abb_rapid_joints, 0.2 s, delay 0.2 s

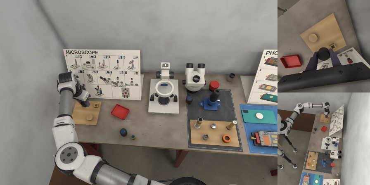R joints -65 93 98 64 84 83 -146, 783 362 91, 1 1 -100, 52 85 2, 37. Torso joints 609. Base. Camera 268 73 924, 53 -2 -85, -17 -98 -8
MoveAbsJ [-65.1,93.4,98.2,63.6,84.1,83.4,-146.3], vmax, fine, tool0;
g_MoveTo 36.8;
Set_torso [609.4];
Set_base [0.0,0.0,0.0];

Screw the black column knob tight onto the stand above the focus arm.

MoveAbsJ [-62.8,96.1,94.5,76.5,83.5,86.3,-152.0], vmax, fine, tool0;
g_MoveTo 0.5;
Set_base [0.0,0.1,0.0];
